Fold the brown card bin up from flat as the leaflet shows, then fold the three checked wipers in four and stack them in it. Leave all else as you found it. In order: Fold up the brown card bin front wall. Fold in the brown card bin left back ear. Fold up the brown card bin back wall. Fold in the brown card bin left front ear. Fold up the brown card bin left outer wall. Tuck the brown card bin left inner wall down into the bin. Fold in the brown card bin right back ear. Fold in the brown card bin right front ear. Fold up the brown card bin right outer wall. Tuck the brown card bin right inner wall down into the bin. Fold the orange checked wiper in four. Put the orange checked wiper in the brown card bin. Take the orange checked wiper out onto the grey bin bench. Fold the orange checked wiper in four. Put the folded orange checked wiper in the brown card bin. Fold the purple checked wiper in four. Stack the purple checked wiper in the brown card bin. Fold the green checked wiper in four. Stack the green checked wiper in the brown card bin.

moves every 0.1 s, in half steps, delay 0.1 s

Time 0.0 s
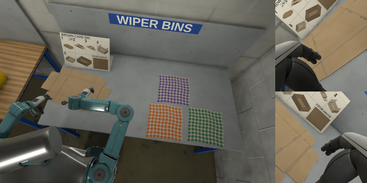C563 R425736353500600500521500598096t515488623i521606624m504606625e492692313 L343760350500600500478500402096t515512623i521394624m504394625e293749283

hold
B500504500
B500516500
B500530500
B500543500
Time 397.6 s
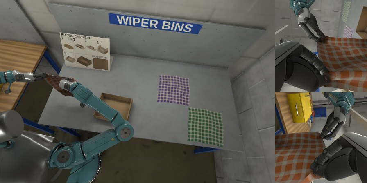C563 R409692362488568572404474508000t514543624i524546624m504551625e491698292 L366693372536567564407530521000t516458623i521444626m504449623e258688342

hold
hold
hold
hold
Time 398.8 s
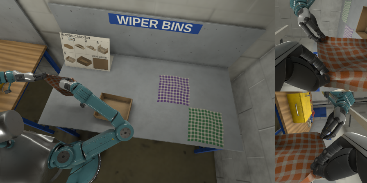C563 R409692362488568572404474508000t514543624i524546624m504551625e491698292 L366693372536567564407530521000t516458623i521444626m504449623e258688342

R500502497 L499502499
R497508489497500506500 L495508488497502494500
R493514478496498513500 L492514476492502490500
R491522468495496520500 L487522467489504485500
R490532461493496526500 L484530461486506482500
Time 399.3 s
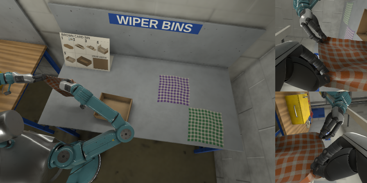C563 R408695359483569570406468508000t514543624i524546624m504551625e493701287 L365695369540568561409536521000t516458623i521444626m504449623e254691339

R490536464491496527500 L483534463483506480500
R493536469491496527500 L484536470485506478500
R496536478493496529500 L488536478485506478500
R496536483493496529500 L491536483483506480500
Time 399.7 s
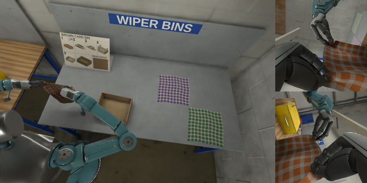C563 R406702351467568566414450508000t514543624i524546624m504551625e496707277 L362702361554566552417552520000t516458623i522444626m504449623e246699332

R498536490491496527500 L491536489483506480500
R501536496491496525500 L494536495486506482500
R502536504496498510500 L499536501
R502536513501502496500 L503536511500500503500
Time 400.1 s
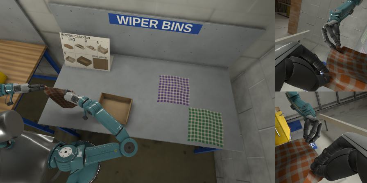C563 R405710349452564561424435508000t514543624i524546624m504551625e496712271 L361710359565563542426565517000t516458623i522444626m504449623e243703327

R502536521501502487500 L507536519503498511500
R504536528501502484500 L507536528506496514500
R506534532502504483500e494502524 L509534532508496515500
R506534532502504483500t503517493e494500524 L509534532508498515500
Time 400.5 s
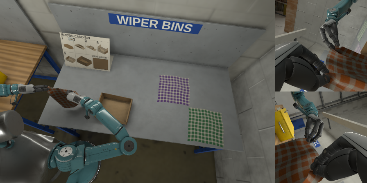C563 R406718354459567562419442509000t514543624i524546624m504551625e495713276 L362718364559567546421558517000t516458623i522444626m504449623e246705331

R507532531502502486500 L507532531506498514500
R507532531501500487500 L507532531505498512500
R506530532499502489500 L509530532505498512500
R506528532499502489500 L509530532503498511500
